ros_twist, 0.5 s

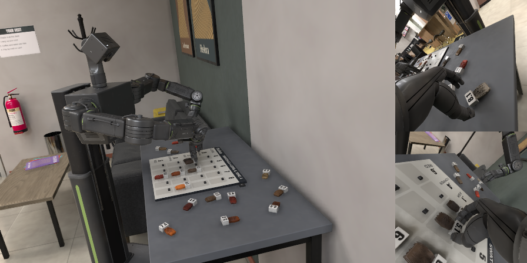R 432 71 34, 0 1 -100, -49 87 0, 22, tips 13 20 104, 20 55 105, 6 55 105, -9 36 47, -18 35 43. L 264 476 29, 0 0 -100, 22 98 0, 53, tips 12 -6 104, 20 -72 106, 5 -72 105, -8 -34 55, -18 -33 50. Base. Camera 930 -1168 602, -34 89 -31, 94 32 -11

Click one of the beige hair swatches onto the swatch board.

right_twist: {linear: {x: 0.001, y: 0.000, z: -0.015}, angular: {x: -0.02, y: 0.01, z: -0.02}}
right_gripper: {position: 0.007}
right_thumb: {thumb_x: 0.003, thumb_y: 0.016, thumb_z: -0.010}
right_index: {index_x: 0.000, index_y: -0.006, index_z: -0.003}
right_middle: {middle_x: -0.001, middle_y: -0.010, middle_z: -0.005}
right_ring: {ring_x: 0.000, ring_y: 0.000, ring_z: 0.000}
right_little: {little_x: 0.000, little_y: 0.000, little_z: 0.000}
left_twist: {linear: {x: -0.001, y: -0.003, z: -0.039}, angular: {x: 0.00, y: 0.00, z: 0.00}}
left_gripper: {position: 0.040}
left_thumb: {thumb_x: 0.000, thumb_y: -0.014, thumb_z: 0.000}
left_index: {index_x: 0.000, index_y: 0.014, index_z: 0.000}
left_middle: {middle_x: 0.001, middle_y: 0.016, middle_z: 0.000}
left_ring: {ring_x: 0.000, ring_y: 0.000, ring_z: 0.000}
left_little: {little_x: 0.000, little_y: 0.000, little_z: 0.000}
cmd_vel: {linear: {x: 0.000, y: 0.000}, angular: {z: 0.000}}
